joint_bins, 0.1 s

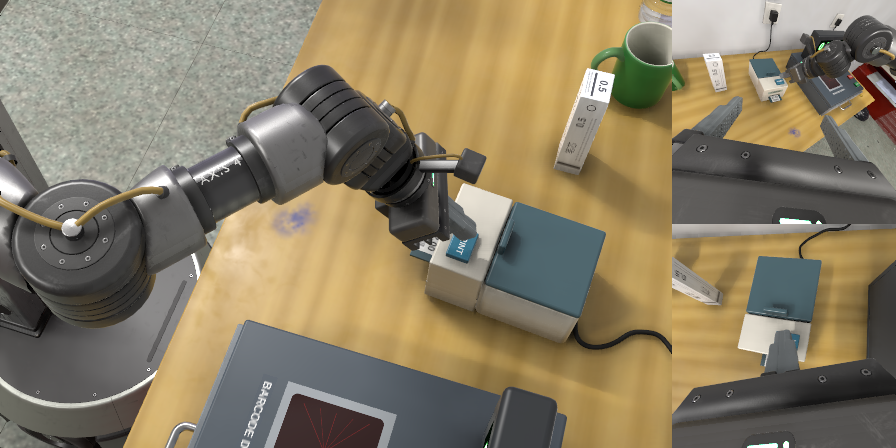R joints 84 13 -85 72 -62 -29 -57, 723 -64 131, 57 17 -81, 28 -96 0, 0. L joints 87 51 -61 139 -65 -21 -42, 509 145 328, 62 -60 -51, -63 -77 13, 110. Torso joints 820. Camera 746 -569 997, -16 47 -87, 95 31 -1

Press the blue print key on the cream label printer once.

128 128 128 128 128 128 128 1 128 128 128 128 128 128 128 255 128
